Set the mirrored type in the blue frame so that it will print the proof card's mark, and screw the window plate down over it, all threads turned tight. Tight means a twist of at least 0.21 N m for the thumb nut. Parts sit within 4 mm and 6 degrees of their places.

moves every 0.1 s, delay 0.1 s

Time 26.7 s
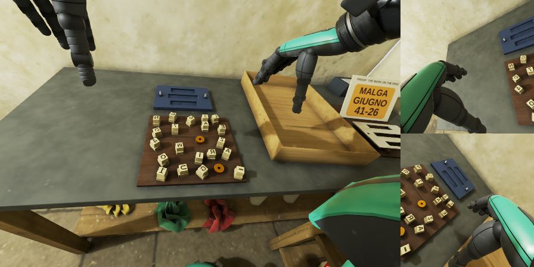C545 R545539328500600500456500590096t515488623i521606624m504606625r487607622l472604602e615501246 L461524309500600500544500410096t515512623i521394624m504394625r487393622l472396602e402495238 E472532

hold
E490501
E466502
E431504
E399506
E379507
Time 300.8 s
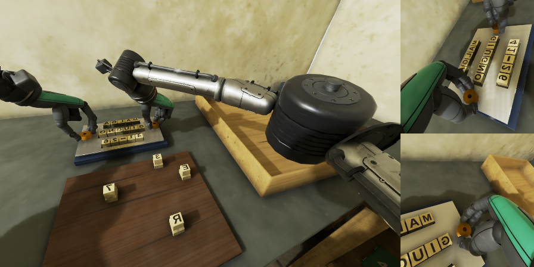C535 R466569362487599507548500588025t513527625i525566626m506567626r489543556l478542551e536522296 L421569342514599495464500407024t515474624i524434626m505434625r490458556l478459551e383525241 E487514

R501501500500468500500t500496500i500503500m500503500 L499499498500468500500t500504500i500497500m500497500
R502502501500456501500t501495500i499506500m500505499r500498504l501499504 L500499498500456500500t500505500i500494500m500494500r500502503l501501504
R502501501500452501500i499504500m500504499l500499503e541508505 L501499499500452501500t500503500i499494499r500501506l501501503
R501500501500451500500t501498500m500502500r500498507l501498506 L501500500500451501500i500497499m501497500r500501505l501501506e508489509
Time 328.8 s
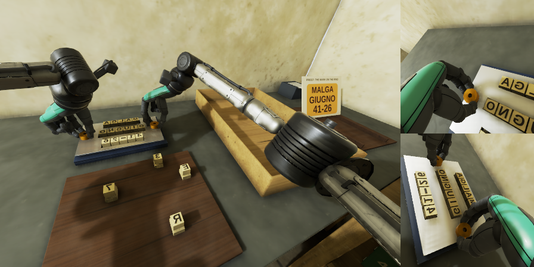C535 R466570363494599486407500536023t515526624i524564625m506564625r490540564l479539558e543537299 L422570342504599514596500472021t515471624i524434625m506435625r490460564l479461557e397517256 E487514

R501499499500520500500t502519495r500500497l501501497 L500499500500519500500t502477492l500500498
R501499498500537500500t502520494i498490497m500489496 L499499500500535500500t502476492r500500497l500500498e476501475
R501499497500547501500i498490497m500490496r500500497 L499500501500544500500t502475491i498513496m500513495l500500498
R501499497499550501500t503523493i498488496m500488495r500500497l500500498 L499500501500548499500t502474490r500500497l500499498
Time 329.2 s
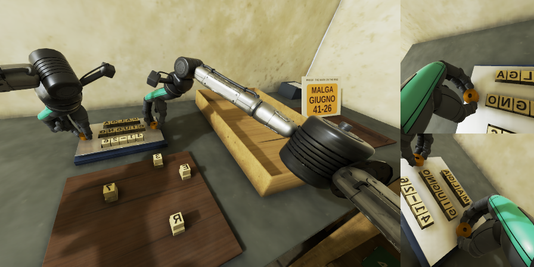C535 R466571363491599489424500565022t514527624i524564625m506563625r491540560l479540554e551538299 L421570342508599512582500443021t515471624i524435625m506436625r490460560l479461554e392518251 E487514

R500499497499551501500t504525492i498487496m500486494l500500498 L499500501500549499500r500499497l500499498e477510471
R500499498499551500500t505526491i498485495m500485493r499501498 L499500501500550499500
R500499498499552500500l500501499 L499500501500550499500
R499499498499552500500i497486495l500501499 L500500501500549499500r499499499l500499499
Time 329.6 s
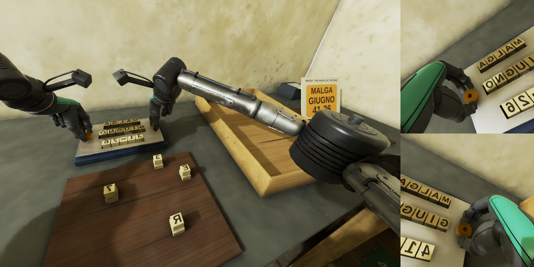C535 R466571363485599498484500599021t513527624i525563625m507564625r490540558l479540552e554535300 L421570342514599503528499404021t515472624i524435625m506436625r491459557l479460552e383522241 E487514

R499498498500551500500m499485494r500501499l500501499 L500500501501548500500
R499498498500545500500 L500500501501543500500
R499498498500528500500 L501500500501526499500r500498499e504504509
Rt506527491r500501499l500501499e486494497 L501500500500510500500
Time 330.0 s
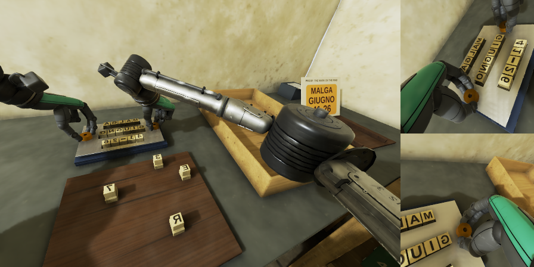C535 R466571363486599508547500588021t513527624i524563625m506564625r490541557l479541551e539533298 L421570343514599495467500405021t516472624i524435625m506436625r490459557l478459551e383528241 E487514

R500498499
hold
Rt505524492i498488496m499487494r500501500 L501500499500500500500t502476491i498512496m500512495
Rt502511498i499494499m500494498 Lt501489497i499505499m500505498
R499497499t500499500i500501500m501500500r500499500 L500499499t500501500i500499500m500499500
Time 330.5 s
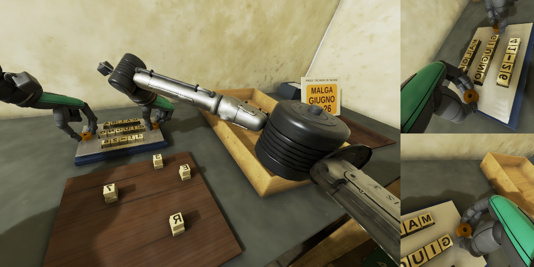C535 R466571363487599508550500586021t514527624i524563625m506563625r490542556l478542551e536531297 L421570343514599495464500407021t515472624i523435625m506436625r490457556l478459551e383527241 E487514

R499496499500499500500t500499500m500501500r500499500 L500498499500499500500t500501500
R499497499500497500500t500499500i500502500m500501500 L500498499500497500500t500501500i500498500m500498500
R500498500500483500500t500498500i500502500m500501500 L500499499500484500500t500501500i500498500m500498500
R501500500499465500500t500496499i500504499m500503499 L500499499500467500500t500503500i500496500m500496500
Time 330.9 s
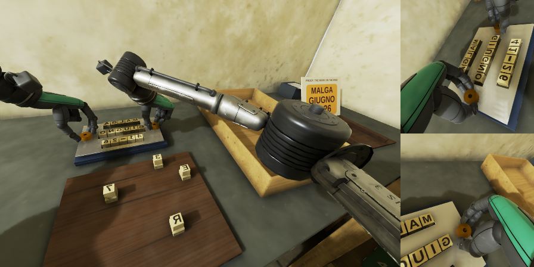C535 R466570363487599508547499588026t513525624i524566626m506567626r490542556l478542551e536531297 L421570343514599495467500405026t515474624i524432625m506434625r490457556l478459551e383527241 E487514

R502501500500453500500t501496500i500506500m500506499r500499502l500499501 L501499498500455501500t500505500i500495500m500495500r500502503l500500503
R502501500500450500500m500507499r500499506l501498505e540508504 L502499499500452501500t500504500i500497500r500502506l500501503
R501501500501449500500t501499501m500504500r500499505l500498504 L501499499500451500500r500501504l501502506
R500500501500448500500m500501500l501498506 L501499499501450500500r500501503l500501503e514487518
